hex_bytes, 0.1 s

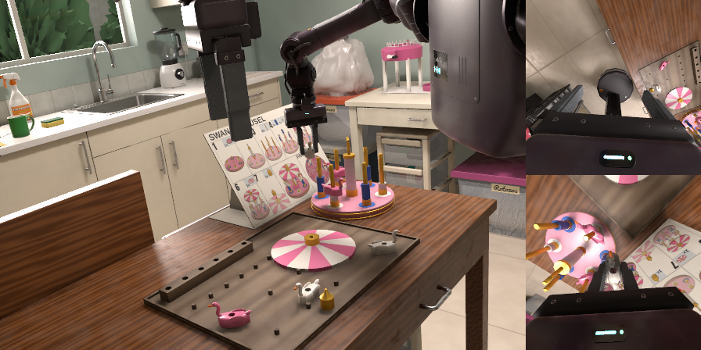R 80 398 1400, 0 100 0, -100 0 -10, 27. L -51 108 541, 0 100 0, -26 0 96, 110. Base. Camera 586, -4 31 95, 99 13 0

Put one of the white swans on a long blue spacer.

7A17AF7E87FB7F98E5FE3800800800800800800000800800800
